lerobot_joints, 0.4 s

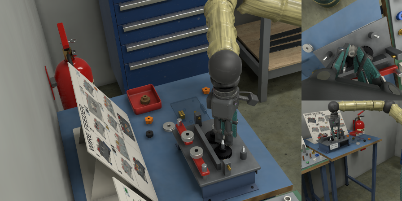R joints 116 38 77 94 -70 -92 -69, 775 -151 112, 0 0 -100, 85 53 0, 24. Torso joints 444. Camera 1400 611 1009, -37 -70 -61, -84 53 -11
{"j1.pos": 116.1, "j2.pos": 38.2, "j3.pos": 76.5, "j4.pos": 93.6, "j5.pos": -69.5, "j6.pos": -91.7, "j7.pos": -68.9, "grip.pos": 21, "t1.pos": 444.4}

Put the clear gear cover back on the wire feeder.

{"j1.pos": 118.9, "j2.pos": 38.6, "j3.pos": 77.5, "j4.pos": 92.0, "j5.pos": -67.5, "j6.pos": -94.9, "j7.pos": -67.9, "grip.pos": 24, "t1.pos": 445.2}
